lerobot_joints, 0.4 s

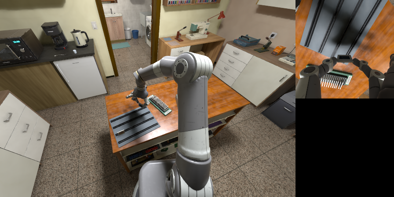R joints 8 39 32 97 -39 57 -32, 622 167 134, 3 5 -100, 64 76 5, 45, tips 0 -35 176, 30 126 155, 0 34 178, -30 126 155. Torso joints 763. Camera 20 151 832, 68 -5 -73, -7 -100 0
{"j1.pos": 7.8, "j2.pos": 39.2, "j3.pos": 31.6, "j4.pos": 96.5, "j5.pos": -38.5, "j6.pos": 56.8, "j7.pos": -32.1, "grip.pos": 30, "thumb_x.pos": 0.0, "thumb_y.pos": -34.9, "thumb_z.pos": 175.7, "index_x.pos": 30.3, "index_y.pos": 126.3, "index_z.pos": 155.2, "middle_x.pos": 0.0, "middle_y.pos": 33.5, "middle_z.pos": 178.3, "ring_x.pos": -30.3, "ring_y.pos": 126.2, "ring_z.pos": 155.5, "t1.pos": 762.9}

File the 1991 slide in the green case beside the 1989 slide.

{"j1.pos": 3.6, "j2.pos": 41.3, "j3.pos": 22.0, "j4.pos": 88.9, "j5.pos": -34.5, "j6.pos": 58.8, "j7.pos": -6.5, "grip.pos": 20, "thumb_x.pos": 0.0, "thumb_y.pos": -28.1, "thumb_z.pos": 174.1, "index_x.pos": 30.3, "index_y.pos": 126.4, "index_z.pos": 155.1, "middle_x.pos": 0.0, "middle_y.pos": 22.0, "middle_z.pos": 175.5, "ring_x.pos": -30.3, "ring_y.pos": 125.6, "ring_z.pos": 156.0, "t1.pos": 762.7}
